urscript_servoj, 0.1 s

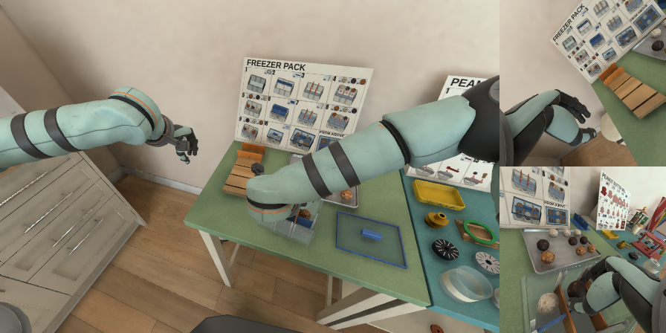R joints 113 25 -106 111 -139 108 -29, 441 -27 51, 30 17 -94, 37 -93 -5, 16, tips 12 19 105, 13 59 105, 5 37 56. L joints 68 83 -50 128 90 -90 93, 477 250 154, 0 0 -100, -100 -1 0, 18, tips 12 -24 105, 20 -55 105, 5 -54 105. Torso joints 230. Base. Camera 151 18 495, 67 15 -73, 19 -98 -3
servoj([1.9797, 0.4324, -1.8461, 1.9318, -2.4231, 1.8866, -0.5053]) # right
rq_move(203) # right
set_thumb([0.012, 0.019, 0.105]) # right
set_index([0.013, 0.059, 0.105]) # right
set_middle([0.005, 0.037, 0.056]) # right
servoj([1.1864, 1.4401, -0.8645, 2.2395, 1.5658, -1.5773, 1.6226]) # left
rq_move(199) # left
set_thumb([0.012, -0.024, 0.105]) # left
set_index([0.020, -0.055, 0.105]) # left
set_middle([0.005, -0.054, 0.105]) # left
set_torso([0.230])
set_base([0.000, 0.000, 0.0000])

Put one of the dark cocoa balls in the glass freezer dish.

servoj([1.9792, 0.4340, -1.8454, 1.9321, -2.4226, 1.8852, -0.5063]) # right
rq_move(250) # right
set_thumb([0.013, 0.024, 0.104]) # right
set_index([0.013, 0.055, 0.104]) # right
servoj([1.1862, 1.4386, -0.8650, 2.2380, 1.5653, -1.5772, 1.6219]) # left
rq_move(197) # left
set_index([0.020, -0.055, 0.106]) # left
set_base([0.000, 0.000, 0.0001])
